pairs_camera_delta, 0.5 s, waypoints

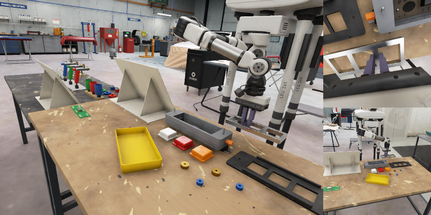R 341 60 766, -7 93 36, -67 -31 68, 13. Base. Camera 407, 6 -93 -36

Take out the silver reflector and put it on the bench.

position x=+7 y=+73 z=+23 rotation rx=-0.2 ry=+0.0 rz=-0.1 grip=-5
